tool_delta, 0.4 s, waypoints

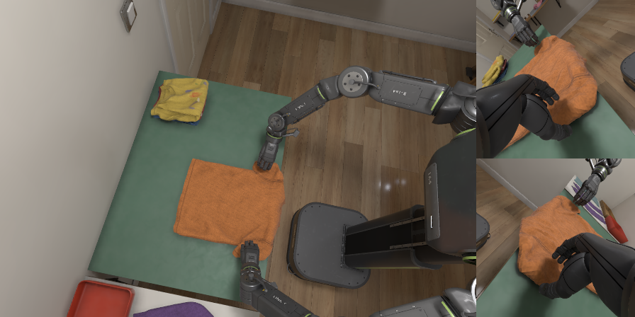R 200 1104 412, 0 100 0, -28 0 -96, 46, tips 13 10 104, 17 69 105, 3 69 105, -10 69 102, -23 71 92. L 124 1103 42, 0 100 0, -11 0 -99, 46, tips 13 -10 104, 18 -68 105, 3 -68 105, -11 -69 102, -23 -71 92. Base. Camera 1155, 6 93 36, 100 -7 0

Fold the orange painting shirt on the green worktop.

R501496536500500500499t500500500i500500500m500499500r500499500l500500500 L504492536500500500501t500500500i500500500m500500500r500500500l500500500 B500500500
